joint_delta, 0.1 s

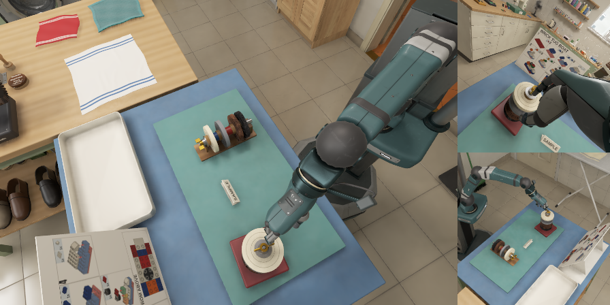R joints 4 19 72 50 16, 686 -15 1085, 5 17 -98, 96 -28 0, 31, tips 16 16 124, 14 81 125, 6 43 74. Torso joints 468. Base. Camera 820 -22 1647, -31 -34 -89, -67 74 -4

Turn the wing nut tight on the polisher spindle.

R484554423524501498t500500500i500497500m500500499 B500500500
